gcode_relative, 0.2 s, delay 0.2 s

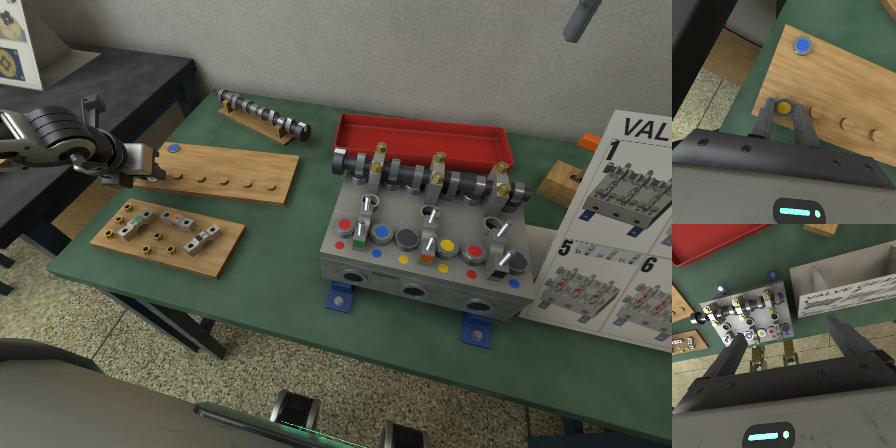R 468 -178 350, 0 0 -100, 0 -100 0, 110. L 450 493 32, 51 17 -84, 26 -96 -3, 27. Base. Head 14 53. Camera 111 18 462, 58 15 -80, 25 -97 0

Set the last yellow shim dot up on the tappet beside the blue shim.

T2 G91 G1 X-4.3 Y-23.6 Z27.5 A-0.6 B1.7 C4.6 S0.3
